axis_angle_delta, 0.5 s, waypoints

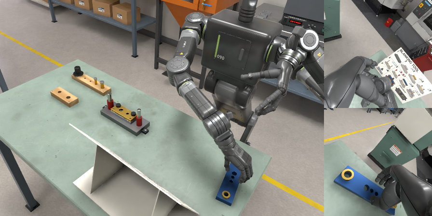R 438 254 52, 1 0 -100, -16 99 -1, 38, tips 15 20 124, 21 74 126, 4 73 125, -12 74 122, -28 76 109. L 405 216 369, 57 -68 -47, -55 -73 40, 96, tips 15 12 123, 21 -106 124, 4 -106 125, -13 -107 122, -28 -104 102. Base. Camera 1087 369 816, -63 -45 -63, -61 79 5

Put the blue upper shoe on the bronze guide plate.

right position: 0.0 0.0 0.0; gripper: 6.9; thumb: 0.0 -1.6 0.0; index: 0.0 1.5 0.0; middle: 0.0 1.5 0.0; ring: 0.0 1.5 0.0; little: 0.1 1.3 0.0
left position: 0.0 0.0 0.0
base: 0.0 0.0 0.0
